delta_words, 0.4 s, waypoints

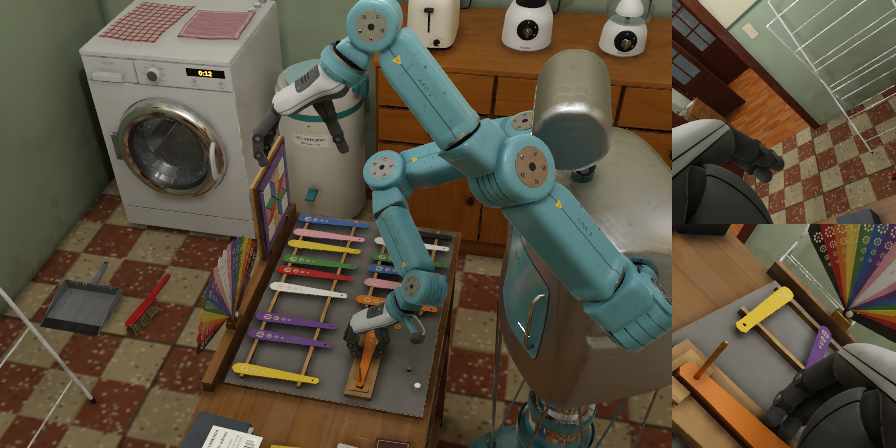R 18 1188 1021, -4 100 1, -98 -4 21, 23, tips 15 28 125, 24 65 125, 7 66 126. L -72 589 892, 0 100 0, 99 0 12, 96, tips 15 12 123, 21 -106 124, 4 -106 125. Base. Camera 1225, -3 63 77, 100 4 0

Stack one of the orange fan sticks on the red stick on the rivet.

R right 0 open 9t500494500i500502500m500502500 L right 0 B500500500
